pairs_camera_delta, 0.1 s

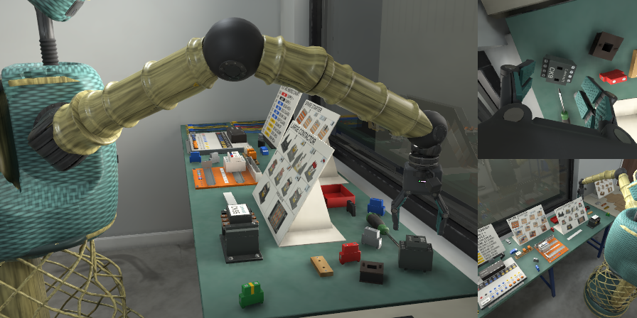R 426 155 1073, 3 96 28, -94 -7 33, 84. Base. Camera 565, -3 -96 -27

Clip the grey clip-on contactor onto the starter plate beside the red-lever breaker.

position x=+0 y=+4 z=+1 rotation rx=+0.0 ry=-1.0 rz=-0.2 grip=-23 | base forward=+0 left=+0 turn_left=+0.0
